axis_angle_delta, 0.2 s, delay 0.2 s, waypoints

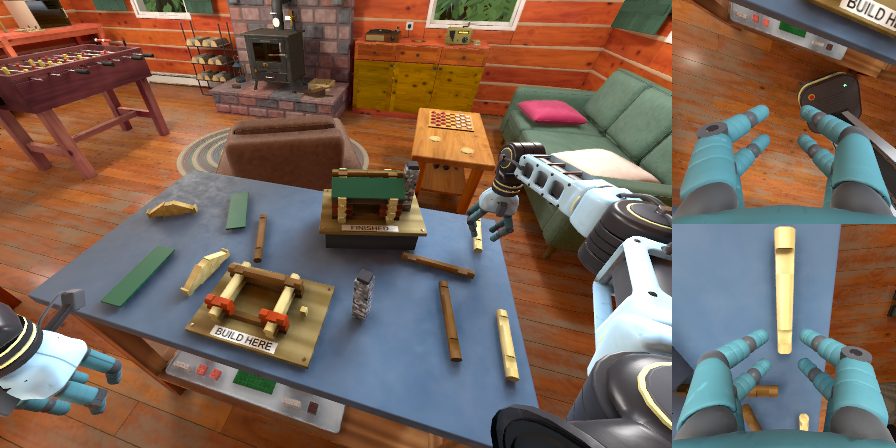R 466 -618 62, 0 0 -100, -67 -74 0, 31, tips 19 -23 130, 19 24 131, -19 24 131, -19 -23 131. L 381 243 140, 0 0 -100, -37 -93 0, 31, tips 18 24 131, 19 -23 131, -19 -24 131, -19 24 131. Base. Head -23 42. Camera 130 -34 571, 68 -29 -67, -39 -92 0

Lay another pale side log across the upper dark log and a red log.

right position: 0.0 -0.1 -3.5; rotation: 0.31 0.04 -0.95 0.4; gripper: 3.1; thumb: 0.0 0.0 0.0; index: 0.0 0.0 0.0; middle: 0.0 0.0 0.0; ring: 0.0 -0.1 0.0
left position: 0.0 0.1 0.0; rotation: 0.80 -0.60 -0.02 0.4; gripper: 3.2; thumb: 0.0 0.0 0.0; index: 0.0 0.0 0.0; middle: 0.0 0.0 0.0; ring: 0.0 0.1 0.0
base: 0.0 0.0 0.1
head: 0.5 0.0
